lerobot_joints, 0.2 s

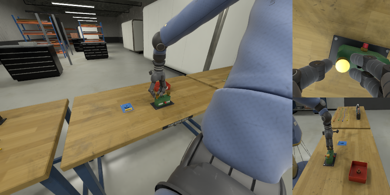R joints -1 142 -17 123 -45 34 -131, 507 -602 107, 0 -1 -100, -17 -98 1, 32, tips 0 -28 177, 15 26 178, -15 26 178. Torso joints 538. Camera 115 -72 477, 59 -62 -52, -73 -69 0
{"j1.pos": -0.8, "j2.pos": 142.5, "j3.pos": -17.2, "j4.pos": 122.6, "j5.pos": -44.6, "j6.pos": 33.6, "j7.pos": -130.8, "grip.pos": 21, "thumb_x.pos": 0.0, "thumb_y.pos": -27.9, "thumb_z.pos": 176.5, "index_x.pos": 15.2, "index_y.pos": 26.1, "index_z.pos": 178.2, "middle_x.pos": -15.2, "middle_y.pos": 26.3, "middle_z.pos": 177.8, "t1.pos": 538.5}

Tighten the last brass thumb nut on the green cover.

{"j1.pos": -1.2, "j2.pos": 144.3, "j3.pos": -18.8, "j4.pos": 122.8, "j5.pos": -41.6, "j6.pos": 34.1, "j7.pos": -154.2, "grip.pos": 21, "thumb_x.pos": 0.0, "thumb_y.pos": -28.6, "thumb_z.pos": 176.6, "index_x.pos": 15.2, "index_y.pos": 26.6, "index_z.pos": 178.4, "middle_x.pos": -15.2, "middle_y.pos": 26.8, "middle_z.pos": 178.1, "t1.pos": 538.5}
